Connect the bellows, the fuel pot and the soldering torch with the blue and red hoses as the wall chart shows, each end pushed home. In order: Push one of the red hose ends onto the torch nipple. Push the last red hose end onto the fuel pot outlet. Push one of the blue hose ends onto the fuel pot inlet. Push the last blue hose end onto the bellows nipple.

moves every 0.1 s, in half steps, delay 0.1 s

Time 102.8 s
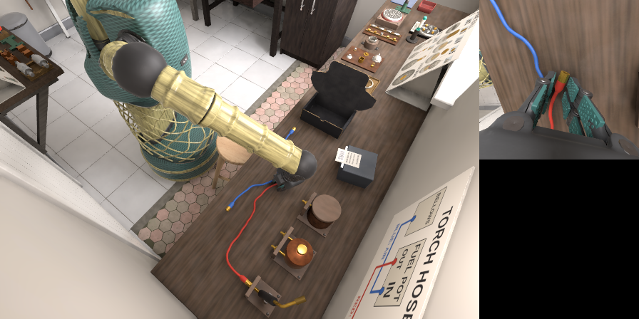C560 R539714352490597522542524413024e448595362

hold
hold
hold
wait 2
R501496497
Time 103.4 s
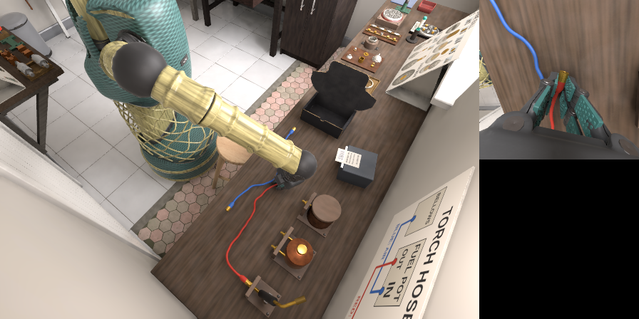C560 R539714352490597522542524413015e448595362

R501484496498502501500
R498472488494508502500
R495464480492514503500
R491468474488520502500e476462515
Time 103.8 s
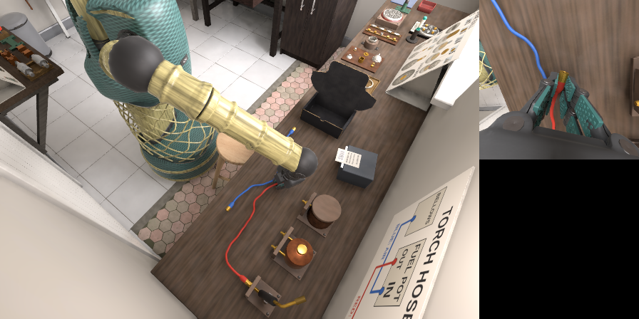C560 R538711351490597520540523411015e447592363

R485478469484526502500
R482486468483528500500
R482490466481530500500
R482492466481530500500
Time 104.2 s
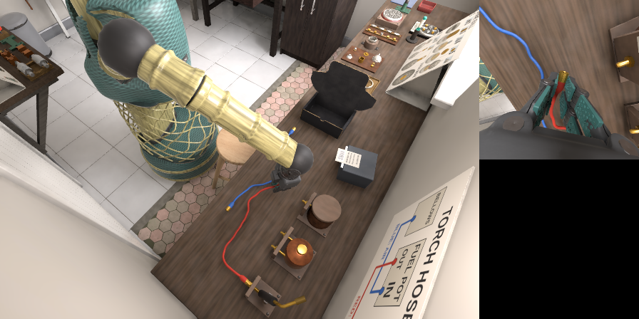C560 R535705345493599512522513403015e444585367

R482492466483530500500
R482490468482530498500
R482492468482530496500
R482492468483530495500
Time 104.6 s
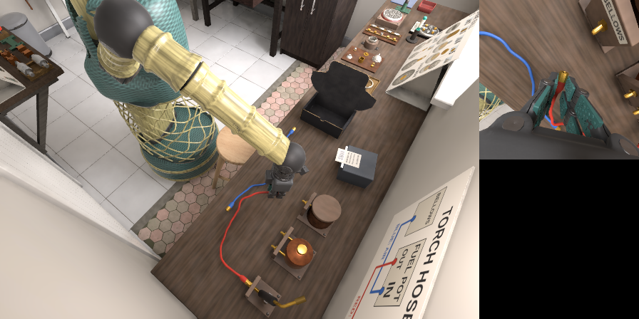C560 R530702337496600499496499400015e444578374

R482492468483530495500
R482492468483530495500
R482490468485530493500
R484494467485530493500
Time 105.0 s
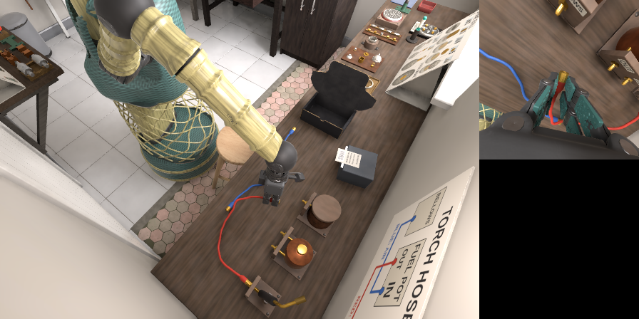C560 R526700330499599488473488404015e444572382

R483496464483530495500
R487500462484530497500
R490504461484530502500
R497516456484528510500
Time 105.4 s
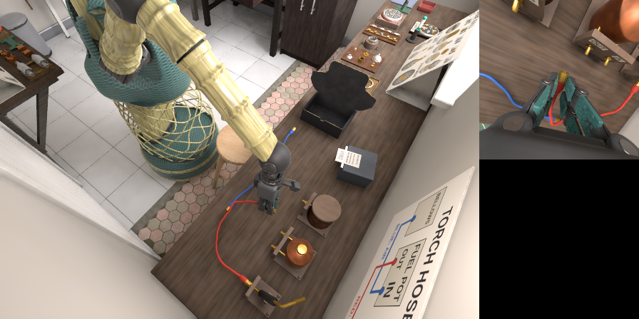C560 R522698322499597477451479415015e448568389

R506526457486524515500
R515530465490516520500
R517530475495510521500
R514524485497504516500e532530499
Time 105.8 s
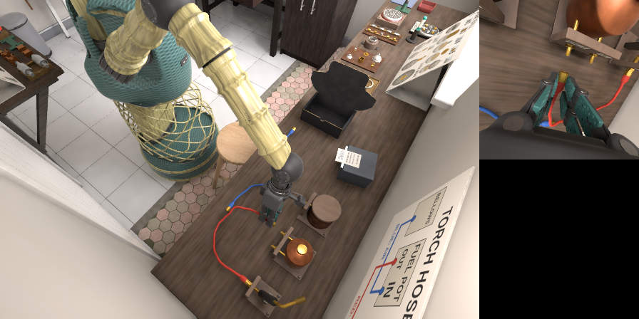C560 R523703314483594471442466426015e463576395

R507516491499502509500e512514498
hold
hold
hold
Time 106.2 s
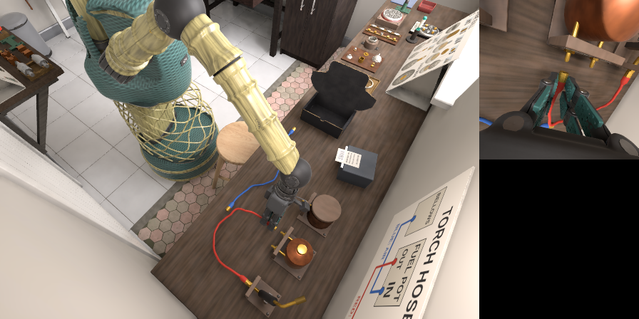C560 R525705312477593470443463427015e469582395

hold
R503504497
R508504497
R509506497501500502500
R511506494
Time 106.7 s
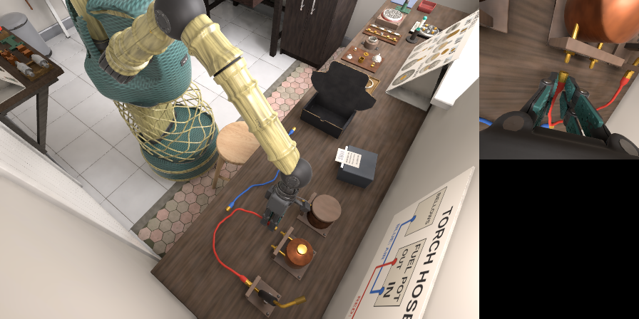C560 R525705312477593470443463427015e469582394

R510504492
R510502492
R510502492
R510504492
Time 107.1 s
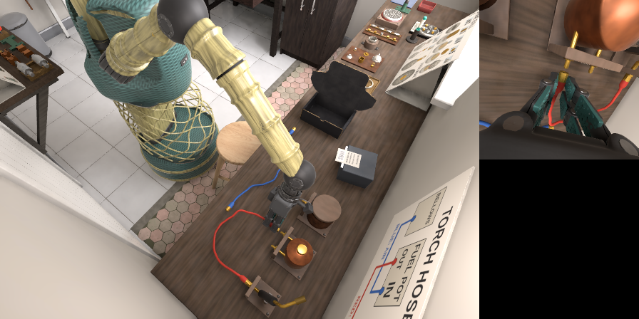C560 R527705311477593471443463427015e470584394

R510504492
R512504492
R512504492
R512502492
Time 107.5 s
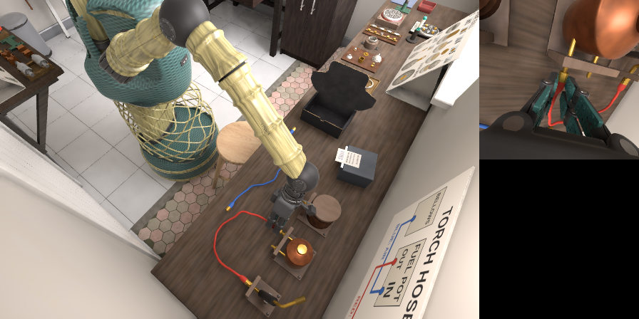C560 R529705310477593471443462427015e471586393

R512504492
R513504489
R515504488
R518504485
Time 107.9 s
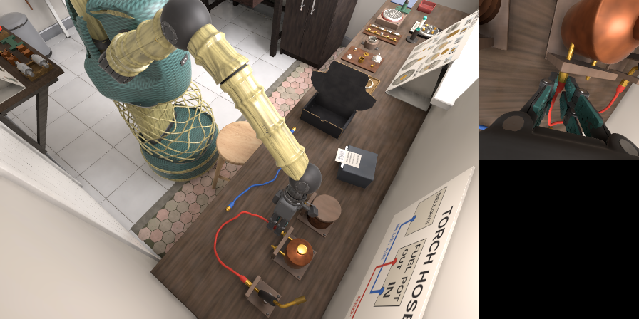C560 R530705309476593471443462427015e472587392

R518504485
hold
R513504489
hold
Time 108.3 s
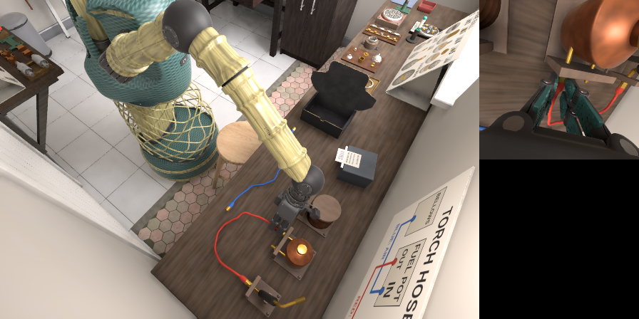C560 R531705308475593472443463427015e472589391

hold
R507504495
R500504500
R498504501
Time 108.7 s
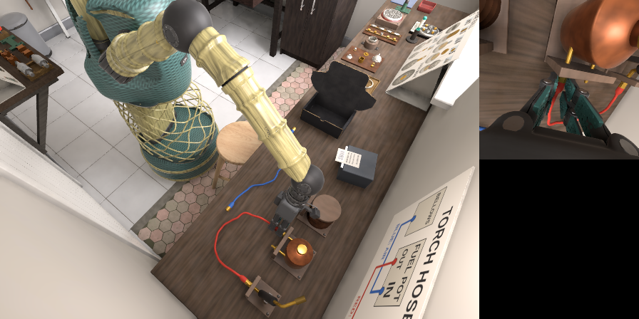C560 R531705308476593471443462427015e472588391

hold
hold
R502504499
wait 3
R502504499500500500515
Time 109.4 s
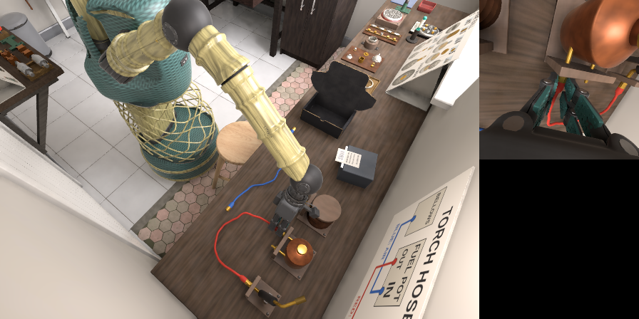C560 R531706308477593470443462427015e472587392

hold
hold
hold
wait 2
R501494504
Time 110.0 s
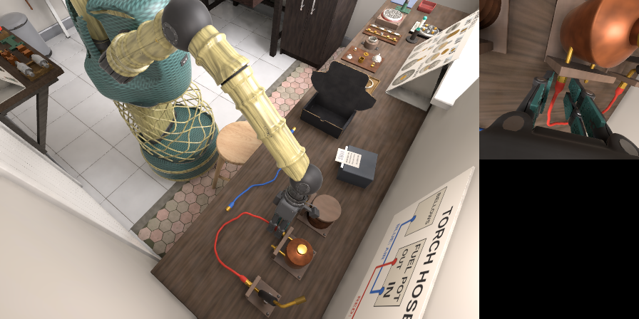C560 R531706308477593470443462427030e472587392

R503482508500500500503
R505470513
R505466515
R505474513
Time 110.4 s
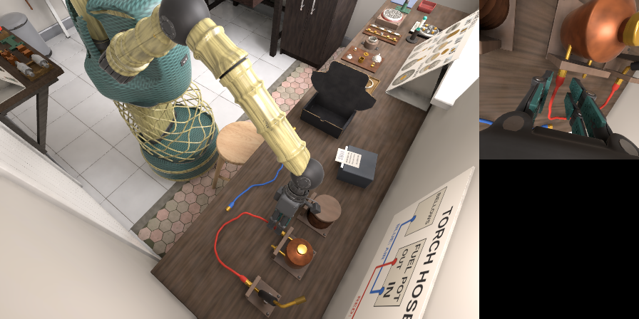C560 R531701310477593470443462427033e471585394

R501484508500502500500
R494490508501508496500
R488492513499514490500
R478494516497520486503
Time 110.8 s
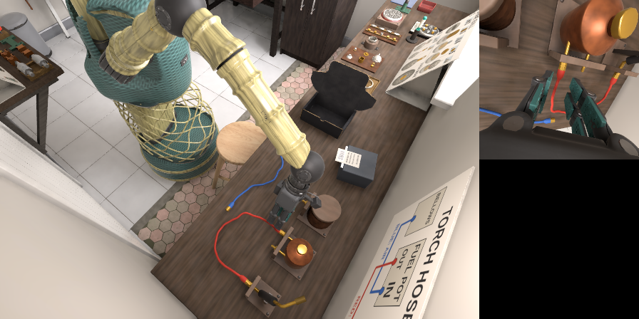C560 R530696313478593471439464429033e469581396

R473496518497524484500
R468498518496528482500
R467500516495530480500
R468502518497532480500
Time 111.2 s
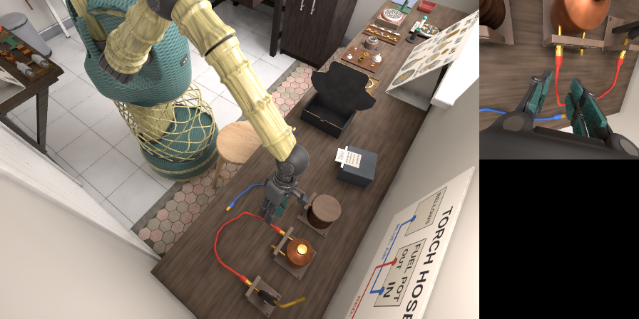C560 R525695316484594471425469442036e465574401

R466502518499532479500
R468502518500530481500
R467500516500530481500
R468502518500532481500
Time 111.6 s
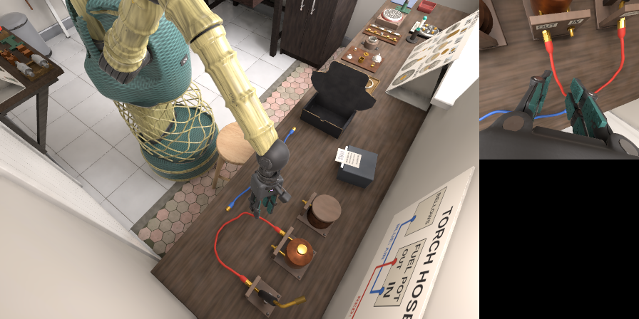C560 R517695320492596472409482462036e460567405

R466502518501532480500
R466502518501532480500
R466502517502532482500
R466502518504530482500
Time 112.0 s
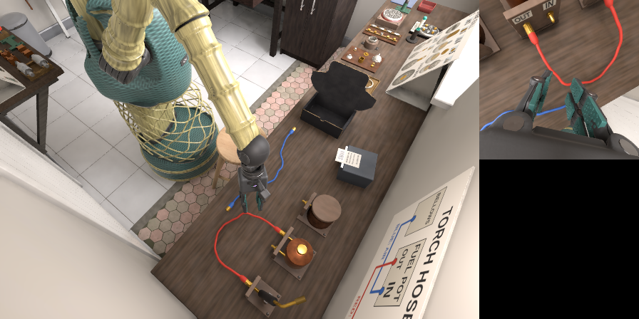C560 R508694325502596474401498488036e454561409

R468502518504530482500
R466500517504532482500
R468502518506532481500
R468502518506532481500
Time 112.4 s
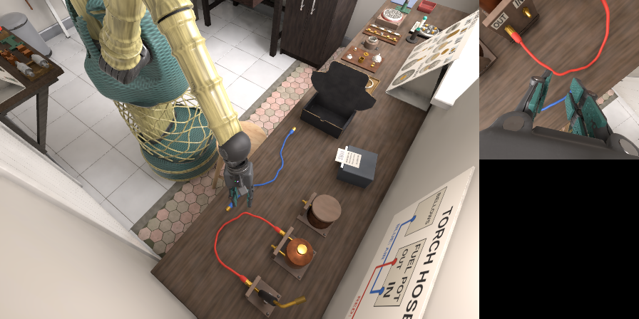C560 R501694329510596475402513512036e447556411

R466504517506530481500
R467508516508530482500
R470512517508532482500
R471522515508530482500
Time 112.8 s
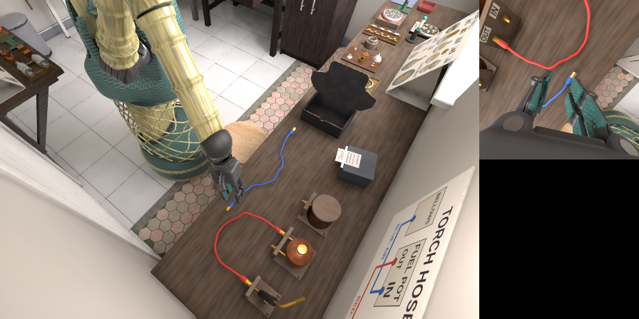C560 R493694333518596477410526535036e438552410

R475532513511528483500
R483546506511524488500
R494556500510516492500
R502548499507508495500
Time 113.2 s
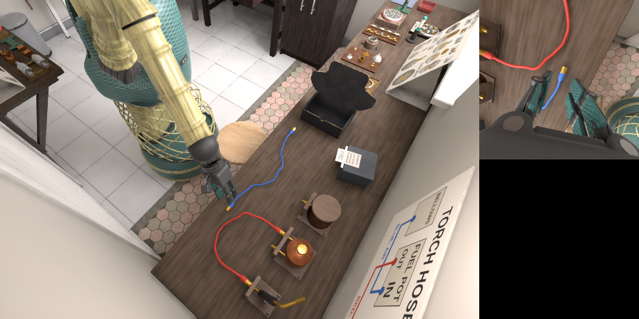C560 R488702335524595480422532554036e431552403

R503532497
hold
R504506499
hold
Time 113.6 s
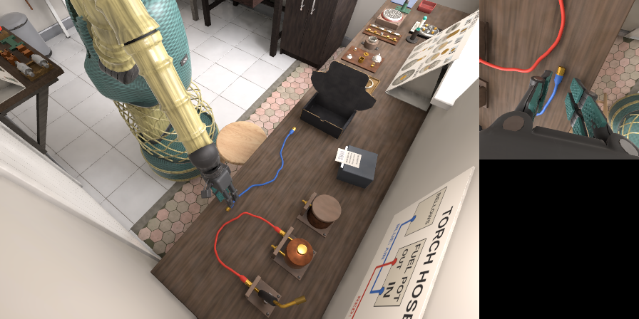C560 R489707335526595481424532556036e431555397

hold
R503510497
R506518494500502500493
R511528490
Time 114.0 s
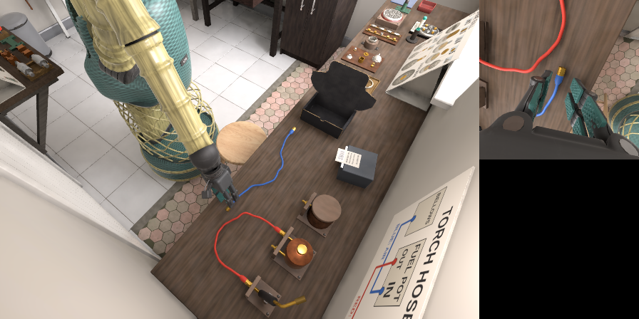C560 R489708334526595481424532556036e432555396

R511534490500502500488
R510530492
R507522495
R505512496
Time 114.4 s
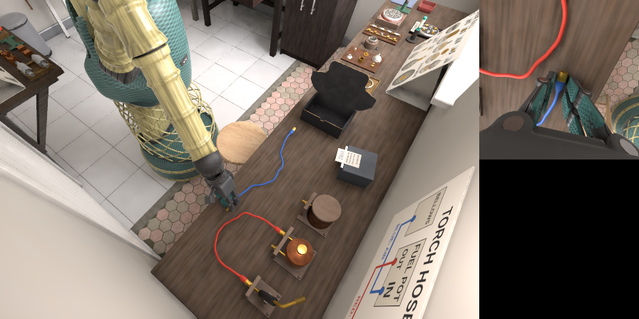C560 R491714332525595481425532558024e435559392

hold
R501506497500500500476
hold
hold
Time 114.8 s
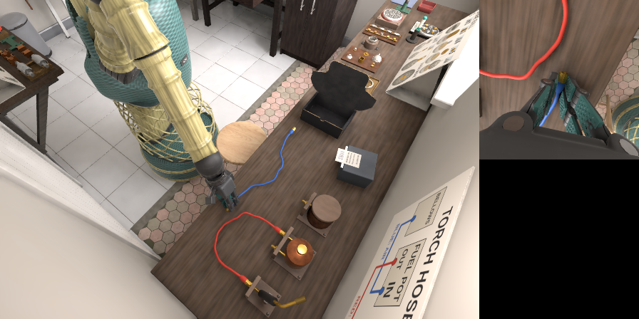C560 R491715332525595481425532557015e436560392

hold
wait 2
R501494502
R500482500500498500500
R499464496497490503500
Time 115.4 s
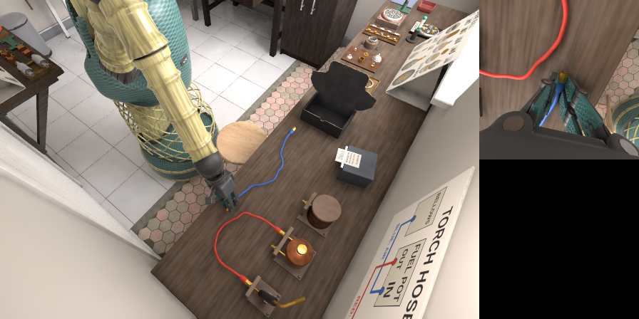C560 R491714332525595481425532557015e435560392

R499452492493482505500e469470526
R504454486491476505500e467474520
R505464479489470506500e472482512
R506474476488466508500e477488506
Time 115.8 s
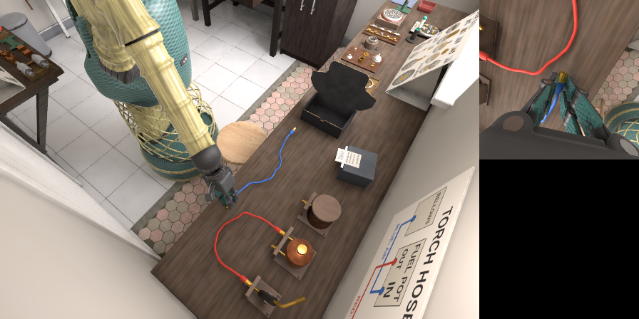C560 R491704331526594479418532546015e431555396

R508478476486466509500
R508480474486466509500
R508482474486466509500
R508482476488468508500
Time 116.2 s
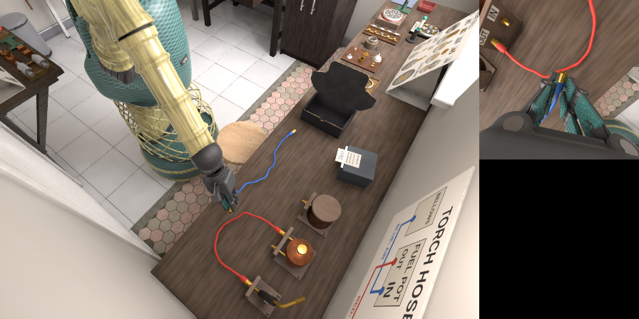C560 R492699326525594477407530520015e428554396

R508480476486468509500
R508480476486466509500
R508482476486466509500
R508482474486466509500
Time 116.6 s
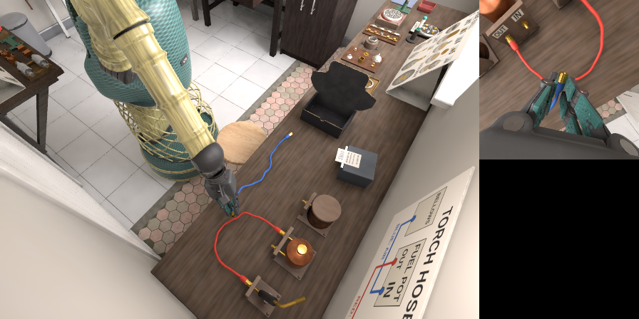C560 R494694321525593474403524493015e426553395

R508484476487466511500
R511484477489468510500
R513486476489468512500
R510488475488466513500
